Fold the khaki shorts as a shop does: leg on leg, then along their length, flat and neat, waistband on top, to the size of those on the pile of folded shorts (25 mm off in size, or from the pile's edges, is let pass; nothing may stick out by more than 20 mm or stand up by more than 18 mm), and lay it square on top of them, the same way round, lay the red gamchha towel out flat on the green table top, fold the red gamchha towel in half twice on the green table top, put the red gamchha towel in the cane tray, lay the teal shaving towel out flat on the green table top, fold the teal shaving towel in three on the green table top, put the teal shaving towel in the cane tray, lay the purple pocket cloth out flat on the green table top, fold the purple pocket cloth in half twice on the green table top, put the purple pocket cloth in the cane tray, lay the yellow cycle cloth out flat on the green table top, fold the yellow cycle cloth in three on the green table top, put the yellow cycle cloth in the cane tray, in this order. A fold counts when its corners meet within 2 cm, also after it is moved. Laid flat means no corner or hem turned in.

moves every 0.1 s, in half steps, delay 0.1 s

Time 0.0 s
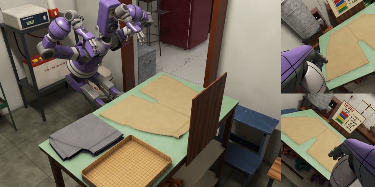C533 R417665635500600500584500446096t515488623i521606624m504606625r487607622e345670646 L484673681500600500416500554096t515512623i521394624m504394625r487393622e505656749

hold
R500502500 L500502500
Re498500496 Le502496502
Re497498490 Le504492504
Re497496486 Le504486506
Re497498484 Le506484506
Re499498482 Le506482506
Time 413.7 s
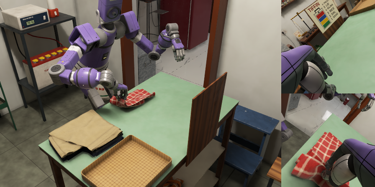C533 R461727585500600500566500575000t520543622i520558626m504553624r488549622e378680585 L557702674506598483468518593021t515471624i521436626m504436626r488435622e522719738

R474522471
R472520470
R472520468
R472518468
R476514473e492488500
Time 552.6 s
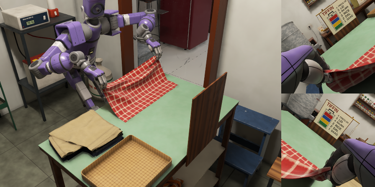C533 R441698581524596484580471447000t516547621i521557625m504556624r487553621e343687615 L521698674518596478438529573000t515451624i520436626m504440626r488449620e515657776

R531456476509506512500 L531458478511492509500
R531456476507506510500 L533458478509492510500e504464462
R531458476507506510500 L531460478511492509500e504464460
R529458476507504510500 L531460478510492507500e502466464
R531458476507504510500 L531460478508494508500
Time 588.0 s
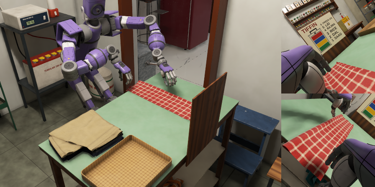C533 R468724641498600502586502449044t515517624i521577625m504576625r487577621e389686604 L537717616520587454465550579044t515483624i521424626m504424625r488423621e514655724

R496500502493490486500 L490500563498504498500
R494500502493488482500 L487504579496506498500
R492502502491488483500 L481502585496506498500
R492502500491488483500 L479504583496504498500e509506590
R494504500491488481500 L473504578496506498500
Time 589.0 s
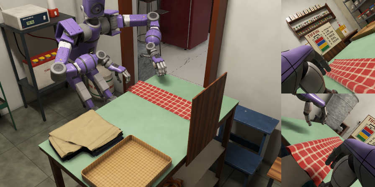C533 R465725640530595490590468469044t515517624i521577625m504576625r487577621e369689605 L522719652518582446473557578044t515483624i521424626m504424625r488423621e518662764

R486512499494488474500 L433510560488506497500e484532567
R484510501494490472500 L430510562486506497500e480532563
R480514503494490474500 L429516560486506497500
R478516501494490474500 L429518560486506497500
R480518499492490474500 L437520552488506495500
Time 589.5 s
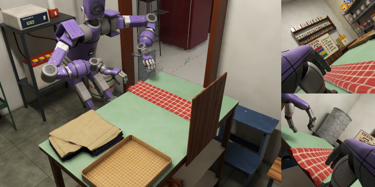C533 R462728641552584489582447480044t515517624i521577625m504576625r487577621e354691609 L505722668518574436479567571044t515483624i521423626m504424625r488423621e512671781

R482522497492490472500 L445524545488506495500
R486524495494490472500 L456530533486504497500
R490530495494490472500 L463538524484504497500
R494538492494492470500e483524521 L467556510482502495500e506544472
R494546492496492470500 L468570500484502495500e509552451
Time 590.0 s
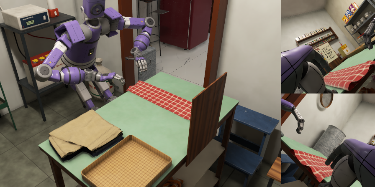C533 R459734640572569489568427490044t515517624i521577625m504576625r487577621e344695615 L493730676519564426484577562044t515483624i521423626m504424625r488423621e509679784

R496542494496494474500 L474566494486502497500
R498530498497494480500 L482550493490500497500
R500516500 L490530495494500498500
hold
hold
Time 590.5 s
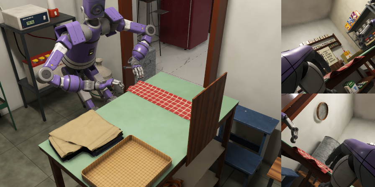C533 R458741639581558491557418494044t515517624i521577625m504576625r487577621e345700617 L489741674520557420486582556044t515483624i521423626m504424625r488423621e510689775

hold
hold
hold
L502500500
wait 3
L505500488
R502500500 L509502475
L514502459
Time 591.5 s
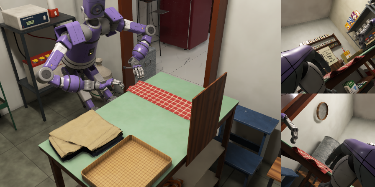C533 R459741639581558491557418494044t515517624i521577625m504576625r487577621e345700617 L490741673520558421486582556044t515483624i521423626m504424625r488423621e510689774

L517500453
L517500457
L512500469e506502472
L507500482
hold
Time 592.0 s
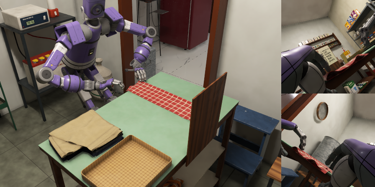C533 R459741639581558491557418494044t515517624i521577625m504576625r487577621e345700617 L493741663520557420486582556044t515483624i521423626m504424625r488423621e512690767

hold
hold
L498498500t500495500i500505500m500504500r500505500
hold
L500496502i500505500m500504500r500505500
L500496502t500497500i500505500m500504500r500505500
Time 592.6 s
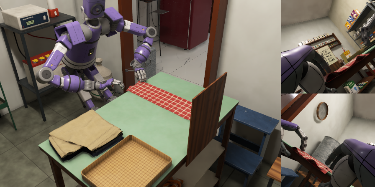C533 R459741639581558491557418494044t515517624i521577625m504576625r487577621e345700617 L493741663520558421486582556036t515478624i521428626m504428625r488428621e512690767

Lt500497500i500505500m500504500r500505500
L498496500t500497500i500506500m500504500r500505500
Lt500497500i500506500m500504500r500505500
L500496500t500497500i500506500m500504500r500505500
L500496500t500496500i500506500m500504500r500505500
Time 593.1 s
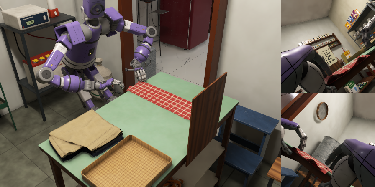C533 R459741639581558491557418494044t515517624i521577625m504576625r487577621e345700617 L493740663520558421486582556025t515475624i521437626m504434625r488435622e512690767

Lt500496500i500506499m500504500r500505500
L500498502t500496500i500506499m500504500r500505500
L500498502t500496500i500505500m500504500r500505500
L498496500t500496500m500504500r500505500
L498496500t500496500i500504500m500504500r500505500
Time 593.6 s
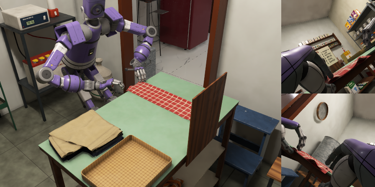C533 R459741639581558491557418494044t515517624i521577625m504576625r487577621e345700617 L493739663520558421486582556012t515469624i521444625m504440625r488443622e512689768

L500496500t500496500i500505500m500504500r500505500
L500496500t500496500i500505500m500504500r500505500
L500496500t500496500i500505499m500505500r500505500
L500496500t500495500i500506498m500505500r500505500
Lt500494500m500505500r500504500
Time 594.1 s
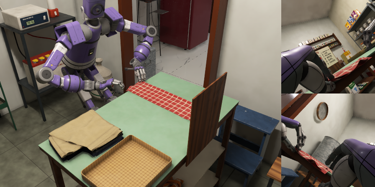C533 R459741639581558491557418494044t515517624i521577625m504576625r487577621e345700617 L493738663520558421486582556003t515465625i521449626m504446625r488450622e512689768

Lt500493500m500505500
Lt500497499i500501499m500506499
Lt501495498m500504499
Lt502481494i499510497m501505497
Lt503468487i498517493m501507495
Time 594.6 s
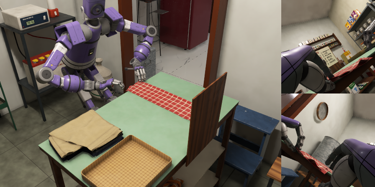C533 R459741639581558491557418494044t515517624i521577625m504576625r487577621e345700617 L493738663520558421486582556001t515464625i522448626m504450626r488453622e512689768

R504500504 Lt505460480i497523489m501510494
R513500509
R525498517
R539498520
R549500517
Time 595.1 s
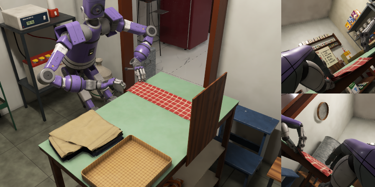C533 R464740642581558491557418494044t515517624i521577625m504576625r487577621e348704618 L493738663520557421486582556000t515463625i522448626m503449625r488453622e512689768

R551500507 Lt505461480i497523489
R546500499
R538500494
R526500492
R512500495
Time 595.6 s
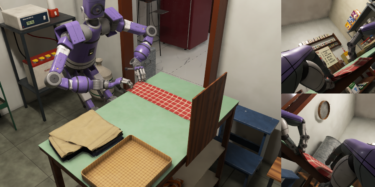C533 R474741642581558491557418494044t515517624i521577625m504576625r487577621e356709619 L493738663520557421486582556000t514462625i521448626m503449625r488453622e512689768

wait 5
R498502500
hold
hold
hold
R500498500t500505500i500495500m500495500r500495500
hold
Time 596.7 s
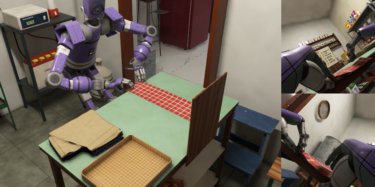C533 R474741642581558491557418494044t515518624i521576625m504576625r487577621e356709619 L493738663520557421486582556000t514462625i521448626m503449625r488453622e512689768

R500496500t500505500i500495500r500495500
Rt500504500i500495500m500496500r500495500
R500498500t500504500i500495500m500496500r500495500
R500498500i500495500m500496500r500495500
R500496500t500504500i500495500m500496500r500495500
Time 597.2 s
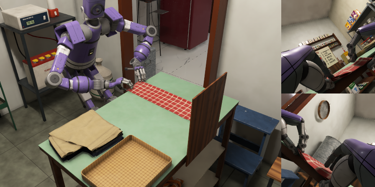C533 R474740642581558491557418494029t515525624i521568625m504569625r487568621e356709619 L493738663520557421486582556000t514462625i521448626m503449625r488453622e512689768

Rt500504500i500495500m500496500r500495500
R500498500t500504500i500495500m500496500r500495500
R500498500t499504500i500495500m500496500r500495500
R500496500t499504500i500494500m500496500r500495500
Rt500504500i500494500m500496500r500495500
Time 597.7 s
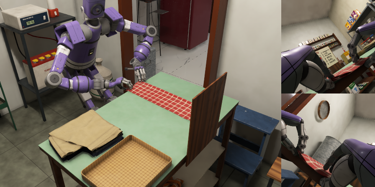C533 R474739642581558491557418494017t515530624i521561626m504563625r487561622e356709619 L493738663520557421486582556000t514462625i521448626m503449625r488453622e512689768

R500496502t500505500i500494500m500495500r500495500
Rt500505500i500494500m500495500r500495500
R500496500t500505500i500494500m500495500r500495500
R498496500t500505500i500494499m500495500r500495500
Rt500505500i500493498m500495500r500495500
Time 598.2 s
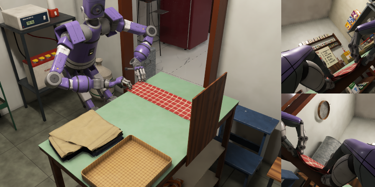C533 R474738642581558491557418494003t515536625i521553626m504556625r487553622e356708618 L493738663520557421486582556000t514462625i521448626m503449625r488453622e512689768

R500498500t500506500m500495500r500494500
R500498500m500494500
Rt500503499i499498499m501493499
Rt500508498i499496499m501497499
Rt500511497i499495498m501497498
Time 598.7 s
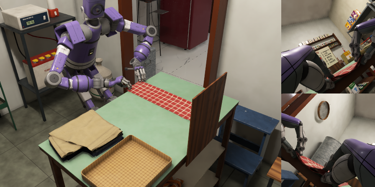C533 R474738642581558491557418494001t515535626i521552626m504552627r487548623e356708618 L493738663520557421486582556000t514462625i521448626m503449625r488453622e512689768

hold
hold
R498500498
R496500494
R494500492
R494502492
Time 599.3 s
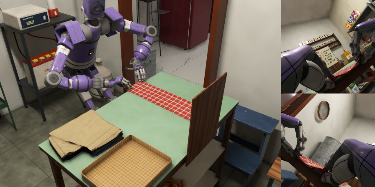C533 R474738641581558491557418495000t515537626i521552626m504553627r487548623e355708618 L493738663520557421486582556000t514462625i521448626m503449625r488453622e512689768

R496502494
hold
hold
R498500494
R495500490
R493500490
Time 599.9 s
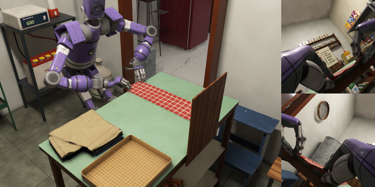C533 R473738640581558492557418494000t515537626i521553626m504553627r487548623e354707618 L493738663519557420486582556000t515462625i521448626m503449625r488453622e512689768

R493502490
hold
R496500494
hold
hold
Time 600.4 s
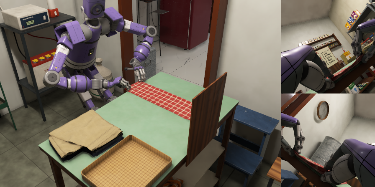C533 R472738640581558492557418494000t517538626i521554626m504553627r487548622e353706618 L492738662519557420486582556000t515462625i521447626m503449625r488453622e512689768

R500500498t499512496i499491497
R502500502t500522492i498485495m500493496
R504500504t502533484i498478491m501489494
R506500506t504539480i498475488m501488493
hold
hold
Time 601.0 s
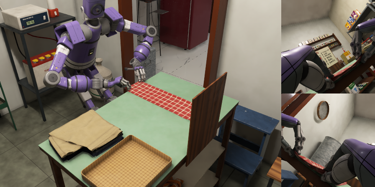C533 R473737640581558491557418494000t516539626i520552626m505552626r487547622e355707618 L493738663519557420486582556000t514462625i521448626m503449625r488453622e512689768

hold
R500488500504500504500e501488490 L502486500504500504500
R500472498509500510500e501476482 L502470500509500510500
R502450498515500515500e502460474 L502450498513500515500
R502438498517500519500e506448468 L502438498517500521500
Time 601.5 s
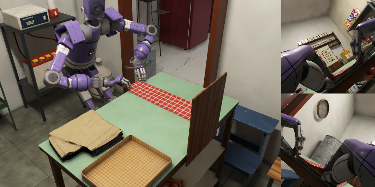C533 R473734640579561494561421491000t516539625i521552626m505553626r487547622e355703615 L493734663517561423483579559000t514462625i521448626m503449625r488453622e513684771

R504430496519500523500 L504430496519500523500
R506430494519500523500 L504430496519500523500
R506430494519500523500 L506428494519500521500e509432510
R508432494519500523500 L508430494519500521500e506430504
R508430494519500523500 L508430494517500521500e504426504
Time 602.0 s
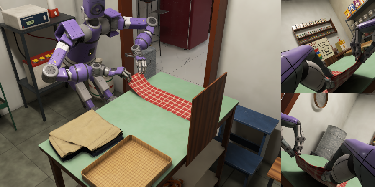C533 R474717640566575505574436479000t517539625i521552626m505553626r487547622e359687606 L493717662504575434469563571000t514462625i521448626m503449625r488453622e515668774

R508432494517500519500 L508432494515500521500
R506434494515500517500 L508434494515500519500
R508432494515500517500 L508432494515500517500
R508430494515500517500 L510432493515500515500
R510432493513500515500e515442489 L510432493513500515500
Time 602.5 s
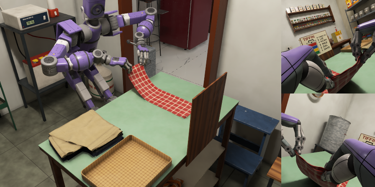C533 R476700638553583516583453471000t517539625i521552626m505553626r487547622e363672602 L495700661491583445460547579000t515462625i521448626m502449626r488453622e514651775

R508434494513500515500 L510432491513500515500e488442497
R508434494513500513500 L508432494513498513500e490458501
R508432494511500511500 L508434494511500511500e492470500
R508434494509500512500 L508434494509500512500e492472498
R506448496507500510500 L506446496507500510500e496486498
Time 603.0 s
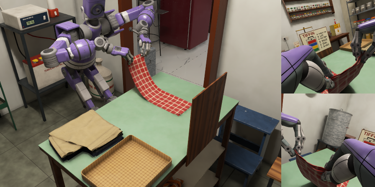C533 R477682637543587525588466467000t517540625i521553626m505553626r487547622e368659600 L497682659482587454456534583000t515462625i521447626m502449626r488453622e511639774

R504460498506500506500 L502460498506500508500e500496496
R502478498 L500480498e502500498
Le500498498
L500500500
hold
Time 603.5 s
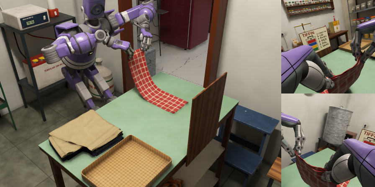C533 R478675636540587528589470466000t517540625i521553626m505553626r487547622e369656600 L497675658478588457454529584000t515462625i521447626m502449626r488453622e511638774

hold
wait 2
B505500500
B518500500
B534500500
B547499500
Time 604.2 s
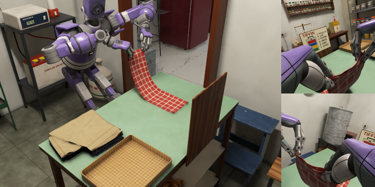C533 R480675634540587527589470466000t517540625i521553626m505553626r487547622e374656596 L500675657478588457454530584000t515462625i521447626m502449626r488453622e516639769

B554499500
B553499500
B544499500
B531500500
B514500500
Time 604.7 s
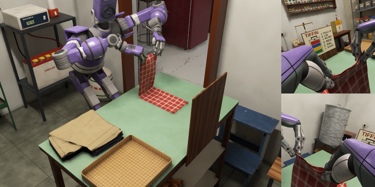C533 R500676616540587528589470466000t517540625i521553626m505553626r487547622e392656580 L520676638478588457454529584000t515462625i521447626m502449626r488453622e534639753

hold
hold
hold
R502502498
hold
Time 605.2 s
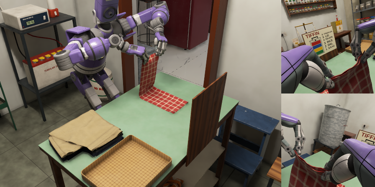C533 R501675616540587528589470466000t517540625i521553626m505553626r487547622e392656580 L520675638478588457454529584000t515462625i521447626m502449626r488453622e534639753

hold
hold
hold
R500510496502500502500 L500510496502500502500
R500522494504500506500 L500522494504500506500e507512488
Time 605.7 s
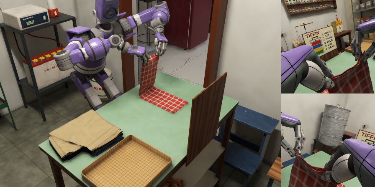C533 R501675615540587528589470466000t517540625i521553626m505553626r487547622e392657580 L520676638478588457454529584000t515462625i521447626m502449626r488453622e535639753

R501534488506500508500 L501534488506500508500e513522481
R505540486507500510500 L505540486506500508500
R511542481506500508500 L513542483506500508500
R517538481504500506500 L519538481504500506500
R523536477502500504500 L523536477502500504500
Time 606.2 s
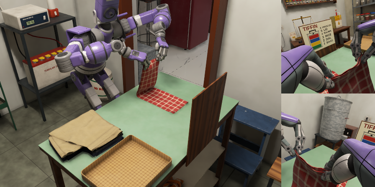C533 R502685612534588533591478464000t517540625i521553626m505553626r487547622e394660579 L522685634472588462453522585000t515462625i521447626m502449626r488453622e537643747

R529534474502500504500 L527534474502498504500
R530532472502500504500 L530534472504498504500
R532534470504500504500 L532534472504500504500
R530534470 L530534472e506504466
R528536472502502504500 L531534474502500502500
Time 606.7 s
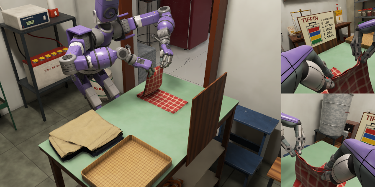C533 R509694605531588535592482464000t517540625i521553626m505553626r487547622e400664579 L529694628469588465452517586000t515462625i521447626m502449626r488453622e539645739

R527532474 L529534474502500502500
R527536476502500502500 L527534474
R527534474502500502500e522506501 L527534476502498502500
R527534474 L527534476
R527532476 L527534476500500502500
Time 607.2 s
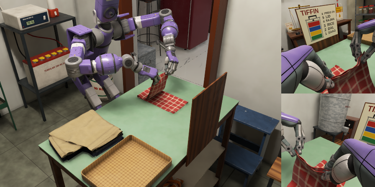C533 R516703599529588537592485463000t517540625i521553626m505553626r487547622e406666579 L536703621468588466451515586000t515462625i521447626m502449626r488453622e541649731

R527532476502500502500 L527532476500500502500e502514470
R521528481 L523528481
R515520485 L517520485502500500500
R508510494 L508510494
L502502498
